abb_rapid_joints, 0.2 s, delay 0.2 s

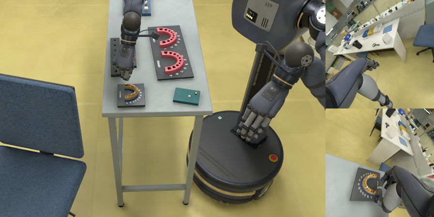R joints 99 63 -122 106 74 -35 22, 526 -277 92, -7 -4 -100, 87 49 -8, 0, tips 17 35 106, 19 56 108, 6 43 71, -10 41 63, -21 39 57. L joints 59 49 -24 113 56 -107 34, 534 298 334, 0 0 -100, -100 0 0, 96, tips 15 12 123, 21 -106 124, 4 -106 125, -13 -107 122, -28 -104 102. Torso joints 748. Base. Camera 1223 611 1178, -47 -46 -75, -73 69 3
T_ROB_R: MoveAbsJ [98.6,62.8,-121.6,106.2,74.3,-35.0,22.2], vmax, fine, tool0;
T_ROB_R: g_MoveTo 0.0;
T_ROB_R: Set_thumb [17.5,35.2,106.4];
T_ROB_R: Set_index [18.5,56.2,108.2];
T_ROB_R: Set_middle [6.4,43.1,70.6];
T_ROB_R: Set_ring [-9.8,40.9,62.9];
T_ROB_R: Set_little [-21.0,39.2,56.7];
T_ROB_L: MoveAbsJ [59.4,48.5,-23.9,112.5,55.6,-107.3,34.1], vmax, fine, tool0;
T_ROB_L: g_MoveTo 96.0;
T_ROB_L: Set_thumb [15.0,12.0,123.1];
T_ROB_L: Set_index [21.1,-105.7,124.2];
T_ROB_L: Set_middle [4.0,-106.2,125.3];
T_ROB_L: Set_ring [-12.6,-106.9,121.5];
T_ROB_L: Set_little [-28.2,-104.4,102.2];
Set_torso [748.1];
Set_base [0.0,0.0,0.0];

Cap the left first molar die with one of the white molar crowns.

T_ROB_R: MoveAbsJ [91.7,63.0,-121.5,101.3,80.0,-23.8,6.6], vmax, fine, tool0;
T_ROB_R: Set_thumb [17.5,36.3,106.0];
T_ROB_R: Set_index [18.6,54.6,106.7];
T_ROB_R: Set_middle [6.4,43.2,70.9];
T_ROB_R: Set_ring [-9.9,41.0,63.0];
T_ROB_R: Set_little [-20.6,39.2,56.7];
T_ROB_L: MoveAbsJ [59.3,48.5,-23.9,112.6,55.6,-107.3,34.2], vmax, fine, tool0;
Set_base [0.2,-0.1,0.0];
